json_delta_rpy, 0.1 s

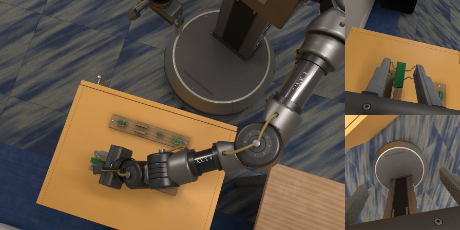R 301 -99 308, 0 0 -100, 0 -100 0, 110. L 724 11 193, 30 -67 -68, -92 -40 -1, 37. Camera 636 225 1321, -14 -12 -98, -65 76 0

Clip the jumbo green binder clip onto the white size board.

{"left": {"grip": 0.25}}
